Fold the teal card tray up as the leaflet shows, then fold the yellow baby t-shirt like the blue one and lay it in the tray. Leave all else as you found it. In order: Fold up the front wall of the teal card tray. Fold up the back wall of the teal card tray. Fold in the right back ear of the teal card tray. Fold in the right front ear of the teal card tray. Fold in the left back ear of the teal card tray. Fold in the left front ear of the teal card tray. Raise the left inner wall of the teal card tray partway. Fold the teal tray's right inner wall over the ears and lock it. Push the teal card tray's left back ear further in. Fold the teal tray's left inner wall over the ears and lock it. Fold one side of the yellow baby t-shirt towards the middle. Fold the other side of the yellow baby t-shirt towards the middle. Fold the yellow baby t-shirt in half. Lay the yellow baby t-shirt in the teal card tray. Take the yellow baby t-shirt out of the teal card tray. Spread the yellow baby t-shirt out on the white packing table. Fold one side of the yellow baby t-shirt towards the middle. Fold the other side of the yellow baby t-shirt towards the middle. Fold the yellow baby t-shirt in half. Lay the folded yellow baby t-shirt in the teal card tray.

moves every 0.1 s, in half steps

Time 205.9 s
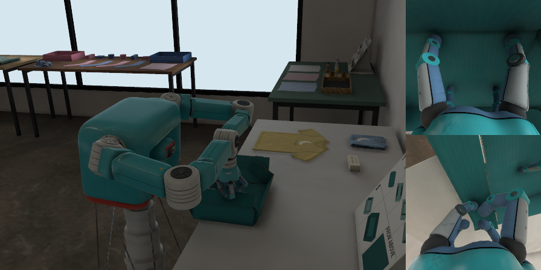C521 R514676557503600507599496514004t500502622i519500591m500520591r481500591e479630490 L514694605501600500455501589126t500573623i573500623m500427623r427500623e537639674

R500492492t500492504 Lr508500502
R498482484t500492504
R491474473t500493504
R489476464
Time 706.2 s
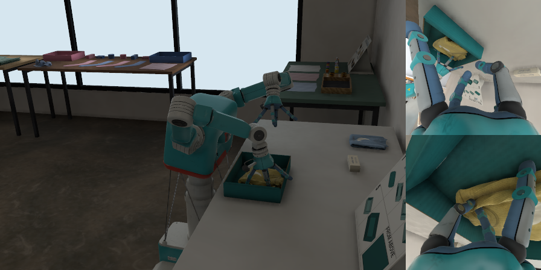C521 R555689604524597496516500599002t500496626i588500615m500511626r413500616e475612600 L574655681498581441532556576015t500514623i594500610m500486623r406500610e600632777

R498494500i498500501
R498492499
R497490497
R497488495498502500500
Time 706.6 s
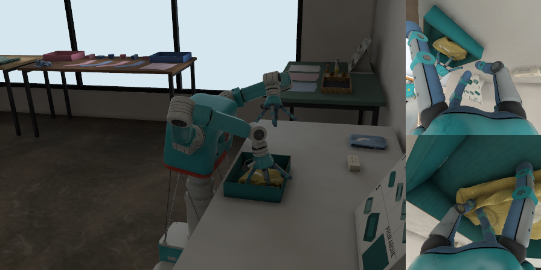C521 R555688604524597496516500599002t500496626i586500616m500511626r413500616e474612600 L574655681498581441532556576015t500514623i594500610m500486623r406500610e600632777

R496488493
R496490491496502501500
R493494489
R493496489498502500500
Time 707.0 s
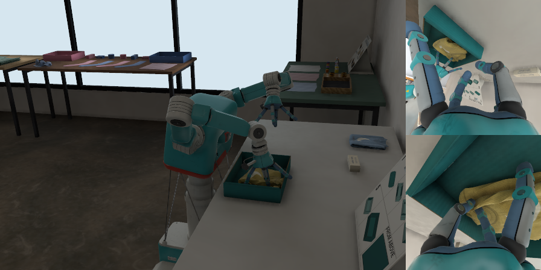C521 R555686602523597494517502598002t500496626i586500616m500511626r413500616e473612600 L574655681498581441532556576015t500514623i594500610m500486623r406500610e600632777

R491498490498504500500
R491498490496504501500
R494498491
R494498491498502499500
